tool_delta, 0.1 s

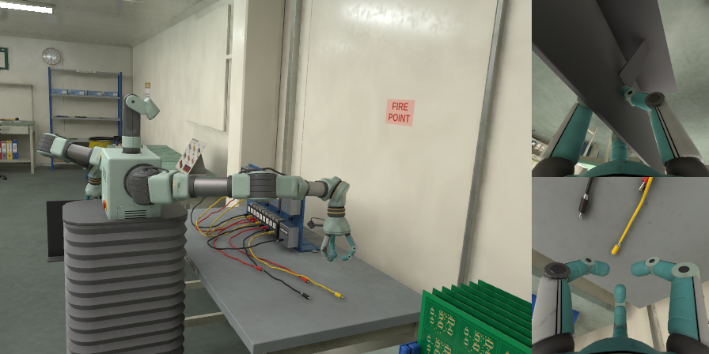R 269 528 1415, 7 99 -10, 80 0 59, 34, tips 0 -25 133, 21 12 132, -22 12 133. L -821 599 2130, -12 97 22, 43 25 -87, 0, tips 0 7 147, 5 -6 146, -4 -6 145. Base. Camera 650, 1 18 98, 100 -6 0

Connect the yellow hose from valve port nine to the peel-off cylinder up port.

R504502537499500501499t500500500i500500500m500500500 L500500496500500500558t500462468i460526451m538526454 B500500500
